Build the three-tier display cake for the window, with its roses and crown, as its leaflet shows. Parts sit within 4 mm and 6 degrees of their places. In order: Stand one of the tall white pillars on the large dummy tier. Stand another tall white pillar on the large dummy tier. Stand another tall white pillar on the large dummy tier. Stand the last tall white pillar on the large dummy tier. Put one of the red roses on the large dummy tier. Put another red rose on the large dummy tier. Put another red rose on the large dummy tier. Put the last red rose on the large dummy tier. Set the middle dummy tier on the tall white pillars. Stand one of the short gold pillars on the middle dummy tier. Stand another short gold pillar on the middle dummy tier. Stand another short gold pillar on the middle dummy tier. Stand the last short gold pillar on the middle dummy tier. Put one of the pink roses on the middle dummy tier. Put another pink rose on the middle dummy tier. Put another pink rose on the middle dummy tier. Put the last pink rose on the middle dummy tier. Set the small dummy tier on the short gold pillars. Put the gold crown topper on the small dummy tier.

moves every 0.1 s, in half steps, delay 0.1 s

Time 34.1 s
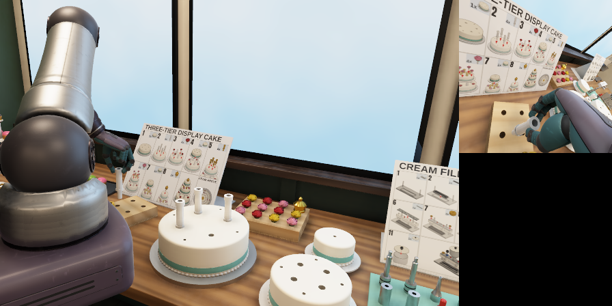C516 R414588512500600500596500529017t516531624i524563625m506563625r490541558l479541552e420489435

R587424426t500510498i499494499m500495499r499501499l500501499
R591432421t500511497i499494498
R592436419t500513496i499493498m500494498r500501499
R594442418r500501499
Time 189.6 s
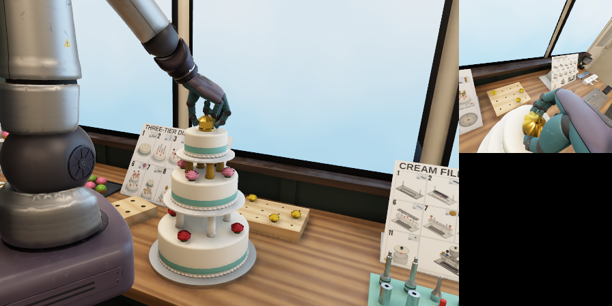C516 R487538462493595531598500520038t515520624i524572625m506572625r490542556l478542551e440447364

Rt500493500i500509500m500509500r500499502l500499501
Rt500494500i500507500m500507500l500500503
Rr500499506l500499503
Rr500499504l501498506
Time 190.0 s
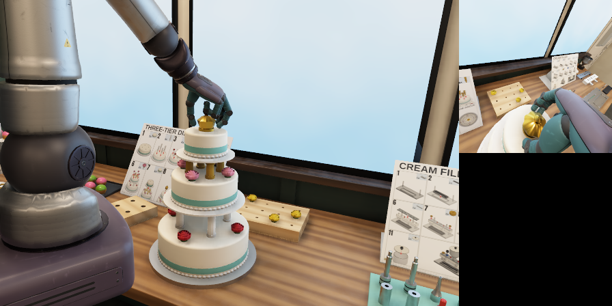C516 R487539462493595530598501520052t514513624i524581625m506581625r490541558l478541552e440447365

R500486497
R500464497r500500502l500500503
R502436496499500498500t501489500i500511500m500511500r500500502l500500502
R503414493497500500500t501477500i500523500m500523500r500500502
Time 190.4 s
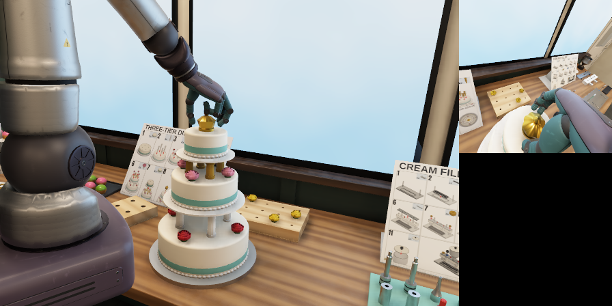C516 R487537462493595530598501520054t514512624i524581625m506582625r490540562l478539558e439447364

R508414477492500499500t500478499i500521499m500522500r500500502
R521432453480500497500r500500502
R532454428468500493500t500496499
R540466415463500492500
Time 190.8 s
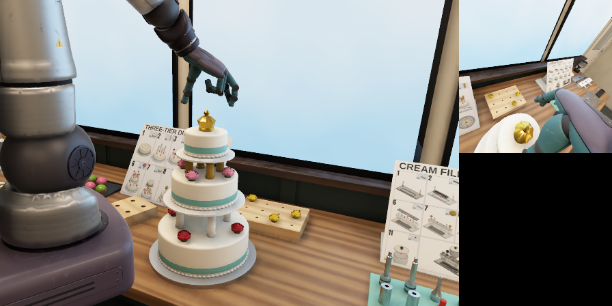C516 R489523459494596526598500520096t515489623i524603625m506605626r490540565l478539559e437447357

R538474416463500492500i500503499
R532478428468500493500
R521486450478500496500
R512492472
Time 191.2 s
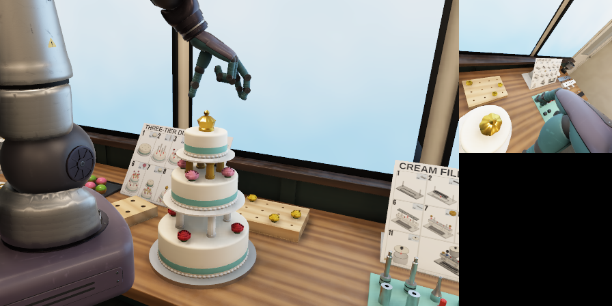C516 R495518445499600505598500520096t515488623i524605625m506606625r490540566l478539559e436448354

hold
hold
hold
hold
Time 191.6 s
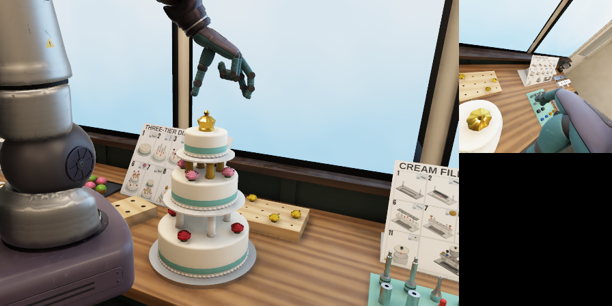C516 R496517441499600500598501520096t515488623i524606624m506606625r490540566l478539559e435448353

hold
hold
hold
hold
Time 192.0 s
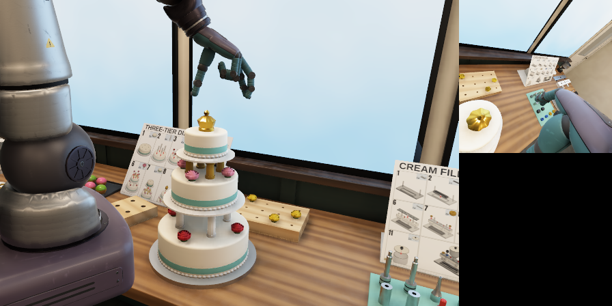C516 R496517441499600500598501520096t515488623i524606624m506606625r490540566l478539559e435448353

hold
hold
hold
hold
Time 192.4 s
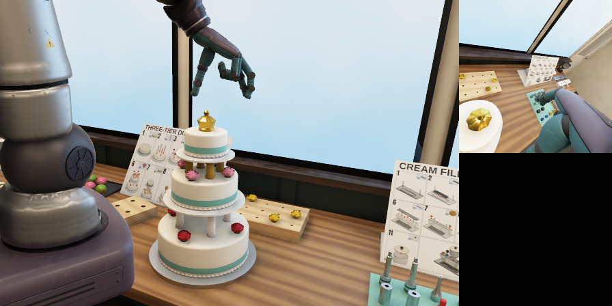C516 R496517441499600500598501520096t515488623i524606624m506606625r490540566l478539559e435448353

done
